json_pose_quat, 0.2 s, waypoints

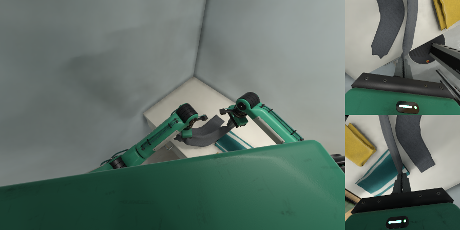R 408 -389 955, -2 0 -100, 99 11 -2, 3. L 383 -116 956, -2 -1 -100, -100 7 2, 3. Base. Camera 117 -13 1610, 52 -7 -85, -14 -99 0
{"right": {"position": [0.408, -0.389, 0.955], "rotation": [0.008, -0.668, -0.744, 0.004], "gripper": 0.003}, "left": {"position": [0.383, -0.116, 0.956], "rotation": [0.012, 0.684, -0.730, -0.004], "gripper": 0.003}, "base": [0.000, 0.000, 0.000]}

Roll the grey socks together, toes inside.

{"right": {"position": [0.438, -0.386, 0.928], "rotation": [0.046, -0.667, -0.742, 0.050], "gripper": 0.005}, "left": {"position": [0.414, -0.113, 0.929], "rotation": [0.061, 0.682, -0.728, -0.038], "gripper": 0.005}}
